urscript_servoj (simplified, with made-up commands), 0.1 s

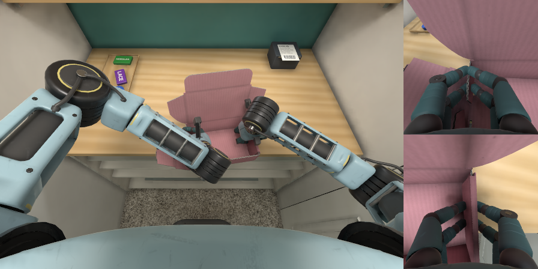R joints 30 38 -53 118 -151 100 -42, 436 -173 35, 28 -14 -95, 11 -98 18, 7, tips 18 -13 128, 19 10 127, -19 9 129, -19 -15 128. L joints 84 2 -124 108 -142 102 39, 431 45 55, 73 33 -60, 28 -94 -19, 0, tips 19 0 127, 19 -9 131, -19 -7 131, -19 6 130. Torso joints 762. Base. Head 0 60. Camera 120 -1 585, 50 0 -86, 0 -100 0
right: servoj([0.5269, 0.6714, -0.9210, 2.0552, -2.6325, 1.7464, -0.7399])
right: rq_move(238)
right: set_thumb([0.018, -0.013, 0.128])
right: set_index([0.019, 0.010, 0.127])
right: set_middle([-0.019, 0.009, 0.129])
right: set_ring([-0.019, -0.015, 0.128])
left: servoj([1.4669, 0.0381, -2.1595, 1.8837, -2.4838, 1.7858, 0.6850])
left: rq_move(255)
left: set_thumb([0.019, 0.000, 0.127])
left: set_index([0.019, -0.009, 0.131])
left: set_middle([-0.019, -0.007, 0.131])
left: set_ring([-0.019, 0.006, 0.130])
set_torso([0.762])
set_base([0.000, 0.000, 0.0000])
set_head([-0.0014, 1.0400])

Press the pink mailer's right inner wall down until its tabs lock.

right: servoj([0.5278, 0.6676, -0.9228, 2.0509, -2.6370, 1.7492, -0.7343])
right: rq_move(254)
right: set_thumb([0.019, -0.010, 0.127])
right: set_index([0.019, 0.004, 0.124])
right: set_middle([-0.019, -0.004, 0.122])
right: set_ring([-0.019, -0.014, 0.128])
left: servoj([1.4662, 0.0395, -2.1578, 1.8825, -2.4809, 1.7818, 0.6826])
left: set_thumb([0.018, 0.007, 0.127])
left: set_index([0.019, 0.000, 0.124])
left: set_middle([-0.019, 0.002, 0.124])
left: set_ring([-0.019, -0.001, 0.124])
set_base([0.000, 0.000, -0.0001])
